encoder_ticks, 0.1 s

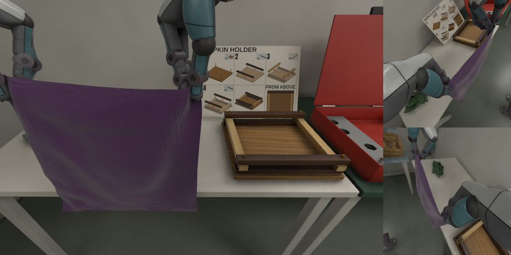R joints 150 42 -77 121 108 -80 48, 533 4 321, -26 0 -97, 74 64 -20, 0, tips 18 48 154, 31 58 153, 6 62 155. L joints 139 72 -65 121 111 -94 28, 535 280 319, -27 0 -96, -83 50 23, 0, tips 21 -50 154, 31 -64 155, 6 -63 154. Torso joints 267. Base. Head 0 35. Camera 268 0 432, 81 0 -58, 0 -100 0
3750,2526,1171,3424,3274,1139,2591,0,18,48,154,31,58,153,6,62,155,3635,2866,1312,3425,3311,974,2364,0,21,-50,154,31,-64,155,6,-63,154,267,0,0,2048,2048,2452

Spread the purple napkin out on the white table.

3713,2539,1142,3447,3225,1173,2587,0,23,69,146,29,49,149,7,55,152,3609,2887,1271,3446,3276,1027,2343,0,23,-71,147,29,-50,150,6,-57,152,266,0,0,2048,2049,2452
